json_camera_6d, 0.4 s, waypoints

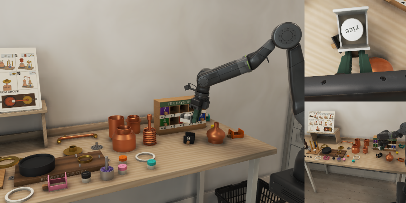R 215 92 1330, -16 92 35, 60 -19 78, 13. Base. Camera 506, 0 -97 -23
{"arm": {"position": [0.215, 0.092, 1.330], "rotation": [-0.787, -0.333, 0.519, 0.596, -0.190, 0.781], "gripper": 0.013}, "base": [0.000, 0.000, 0.000]}

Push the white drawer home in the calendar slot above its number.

{"arm": {"position": [0.213, 0.065, 1.366], "rotation": [-0.430, -0.403, 0.808, 0.899, -0.106, 0.425], "gripper": 0.000}, "base": [0.000, 0.000, 0.000]}
